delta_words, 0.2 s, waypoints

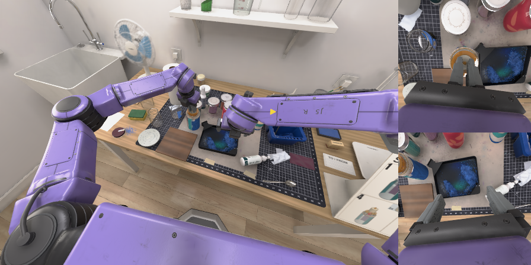R 132 417 322, 10 90 42, 97 0 -23, 94. L -33 469 502, 13 97 23, 88 -1 -48, 12. Base. Head 12 53. Camera 612, 0 80 60, 100 0 0

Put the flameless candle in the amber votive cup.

R right 0 L up 31 near 1 B500500500
